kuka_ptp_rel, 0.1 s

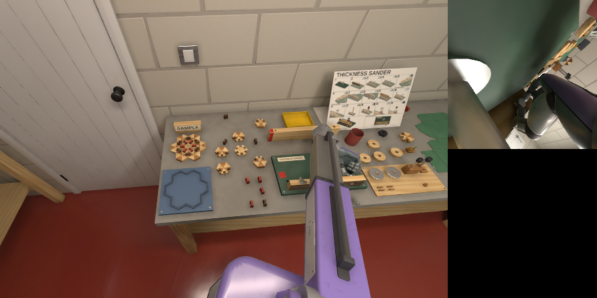R joints 1 73 257 -60 -108 14, 624 -178 49, -90 -41 -16, 44 -81 -39, 0, tips 18 33 104, 18 62 104, 7 33 76, -8 30 69, -17 31 62. Torso joints 699. Base. Camera 27 196 831, 57 20 -80, 33 -94 0

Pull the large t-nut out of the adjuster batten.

PTP_REL {A1 -0.01, A2 -0.05, A3 -0.6, A4 0.02, A5 0.02, A6 0.05}
GRIP(0.3)
